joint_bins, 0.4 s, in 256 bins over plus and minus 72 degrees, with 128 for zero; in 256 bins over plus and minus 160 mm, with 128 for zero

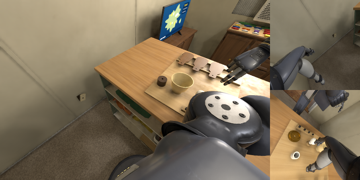R joints 80 133 -80 83 132 -108 -128, 92 -629 160, 20 -4 -98, 14 99 -1, 88, tips 15 -5 124, 24 98 125, 6 98 125, -10 40 66, -22 39 60. L joints 66 94 -38 138 86 -82 46, 379 333 221, 0 0 -100, -100 0 0, 96, tips 15 12 123, 21 -106 124, 4 -106 125, -13 -107 122, -28 -104 102. Torso joints 654. Base. Head -40 50. Camera 109 -49 503, 49 -41 -77, -64 -77 0

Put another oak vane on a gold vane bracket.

128 128 128 128 128 128 128 234 128 128 128 128 128 128 128 128 128 128 128 128 128 128 128 128 127 128 128 127 127 128 255 128 128 128 128 128 128 128 128 128 128 128 128 128 128 128 128 128 128 133 128 128
